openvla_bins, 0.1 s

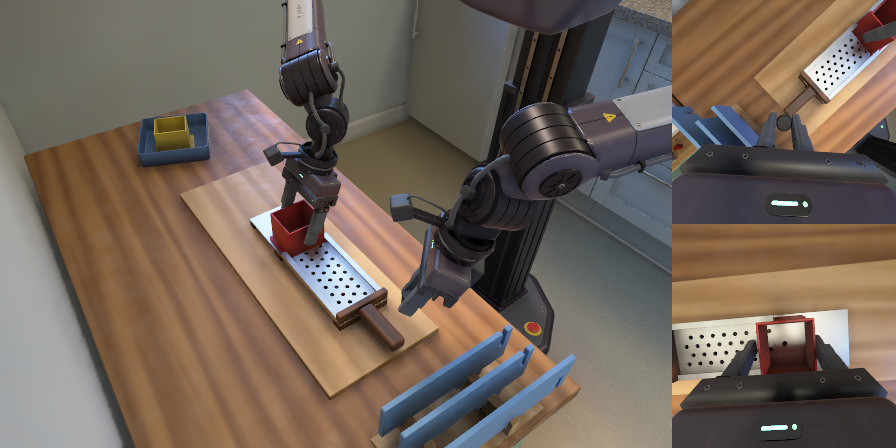R -70 1 959, -27 82 50, -57 -56 61, 79. L 101 102 709, -36 63 69, 23 -66 72, 21. Base. Camera 718, 0 -74 -67

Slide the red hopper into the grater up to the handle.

133 133 122 128 128 128 184 128 128 128 128 128 128 1 128 128 128
